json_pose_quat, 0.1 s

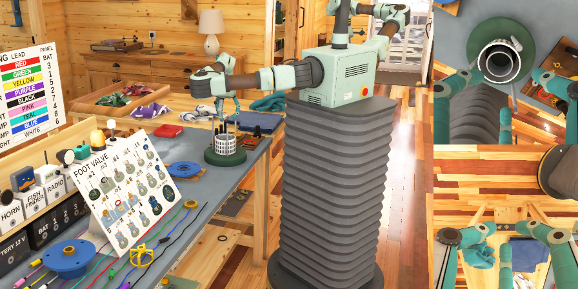R 371 -500 1171, 0 0 -100, 0 100 0, 30, tips 0 -23 146, 20 12 147, -20 12 147. L 403 279 984, 0 0 -100, 100 -2 0, 69, tips 0 46 147, 35 -20 147, -35 -20 147. Base. Camera -1099 1510 1601, 73 -58 -36, -62 -78 -1
{"right": {"position": [0.371, -0.500, 1.171], "rotation": [0.000, -0.001, -1.000, -0.001], "gripper": 0.030, "thumb": [0.000, -0.023, 0.146], "index": [0.020, 0.012, 0.147], "middle": [-0.020, 0.012, 0.147]}, "left": {"position": [0.403, 0.279, 0.984], "rotation": [0.000, -0.713, -0.701, -0.002], "gripper": 0.069, "thumb": [0.000, 0.046, 0.147], "index": [0.035, -0.020, 0.147], "middle": [-0.035, -0.020, 0.147]}, "base": [0.000, 0.000, 0.000]}

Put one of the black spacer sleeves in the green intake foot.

{"right": {"position": [0.372, -0.500, 1.170], "index": [0.019, 0.011, 0.147], "middle": [-0.019, 0.011, 0.147]}, "left": {"position": [0.446, 0.242, 0.994], "rotation": [0.001, -0.710, -0.704, -0.002], "gripper": 0.046, "thumb": [0.000, 0.034, 0.147], "index": [0.024, -0.014, 0.147], "middle": [-0.024, -0.014, 0.147]}}
